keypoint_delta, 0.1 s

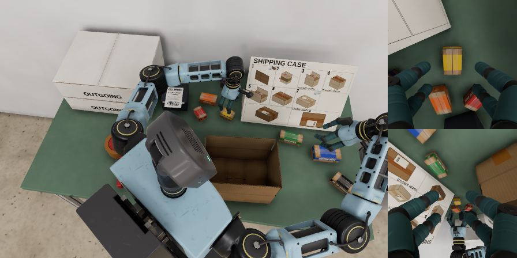R 433 817 447, -38 85 36, -69 0 -72, 35, tips 19 -26 131, 19 26 131, -19 25 131, -19 -25 131. L 133 962 692, 0 100 0, -51 0 -86, 59, tips 19 38 131, 19 -37 131, -19 -38 131, -19 38 131. Base. Camera 1062, -2 86 51, 100 2 0

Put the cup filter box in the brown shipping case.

R500500500497500497503500504t500500500i500500501m500500500r500500500 L498540500501501497503500506t500500500i500500500m500500500r500500500 B500500500
